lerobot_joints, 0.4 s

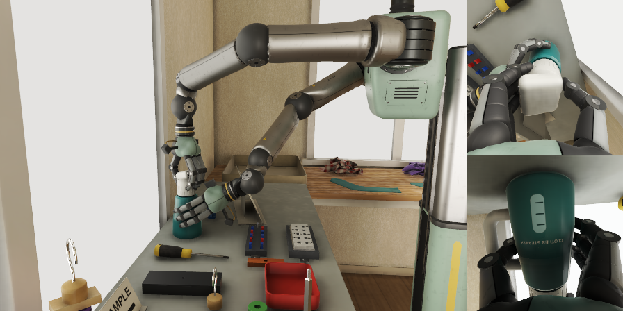R joints 63 -19 -124 46 -12 -55 40, 665 200 71, 88 14 -45, -15 99 0, 72, tips 0 -47 145, 23 47 146, 0 43 147, -23 36 146. L joints 92 18 -112 57 -73 13 -70, 660 197 167, -1 0 -100, 94 -35 -1, 51, tips 0 33 145, 23 -27 146, 0 -36 146, -23 -26 146. Torso joints 890. Base. Camera 224 1163 436, 28 -95 -17, -96 -28 0
{"right_j1.pos": 63.4, "right_j2.pos": -19.2, "right_j3.pos": -124.5, "right_j4.pos": 46.3, "right_j5.pos": -11.7, "right_j6.pos": -54.9, "right_j7.pos": 39.7, "right_grip.pos": 57, "right_thumb_x.pos": 0.0, "right_thumb_y.pos": -46.6, "right_thumb_z.pos": 144.8, "right_index_x.pos": 23.0, "right_index_y.pos": 46.6, "right_index_z.pos": 146.3, "right_middle_x.pos": 0.0, "right_middle_y.pos": 43.4, "right_middle_z.pos": 146.7, "right_ring_x.pos": -23.0, "right_ring_y.pos": 36.3, "right_ring_z.pos": 146.3, "left_j1.pos": 91.8, "left_j2.pos": 18.0, "left_j3.pos": -112.3, "left_j4.pos": 56.6, "left_j5.pos": -72.8, "left_j6.pos": 13.2, "left_j7.pos": -70.0, "left_grip.pos": 41, "left_thumb_x.pos": 0.0, "left_thumb_y.pos": 32.9, "left_thumb_z.pos": 144.5, "left_index_x.pos": 23.0, "left_index_y.pos": -27.5, "left_index_z.pos": 146.4, "left_middle_x.pos": 0.0, "left_middle_y.pos": -36.0, "left_middle_z.pos": 146.3, "left_ring_x.pos": -23.0, "left_ring_y.pos": -25.8, "left_ring_z.pos": 146.2, "t1.pos": 890.3, "forward.pos": 0.0, "left.pos": 0.0, "turn_left.pos": 0.0}

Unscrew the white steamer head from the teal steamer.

{"right_j1.pos": 62.8, "right_j2.pos": -19.7, "right_j3.pos": -125.0, "right_j4.pos": 45.0, "right_j5.pos": -11.4, "right_j6.pos": -54.6, "right_j7.pos": 39.6, "right_grip.pos": 46, "right_thumb_x.pos": 0.0, "right_thumb_y.pos": -5.0, "right_thumb_z.pos": 134.0, "right_index_x.pos": 23.0, "right_index_y.pos": 16.2, "right_index_z.pos": 142.2, "right_middle_x.pos": 0.0, "right_middle_y.pos": 15.1, "right_middle_z.pos": 141.7, "right_ring_x.pos": -23.0, "right_ring_y.pos": 17.3, "right_ring_z.pos": 142.5, "left_j1.pos": 90.2, "left_j2.pos": 18.5, "left_j3.pos": -108.9, "left_j4.pos": 56.0, "left_j5.pos": -74.6, "left_j6.pos": 10.0, "left_j7.pos": -20.0, "left_grip.pos": 29, "left_thumb_x.pos": 0.0, "left_thumb_y.pos": -4.8, "left_thumb_z.pos": 128.6, "left_index_x.pos": 23.0, "left_index_y.pos": -2.7, "left_index_z.pos": 138.4, "left_middle_x.pos": 0.0, "left_middle_y.pos": -14.4, "left_middle_z.pos": 142.1, "left_ring_x.pos": -23.0, "left_ring_y.pos": -2.6, "left_ring_z.pos": 138.9, "t1.pos": 893.5, "forward.pos": -0.2, "left.pos": 0.2, "turn_left.pos": 0.0}
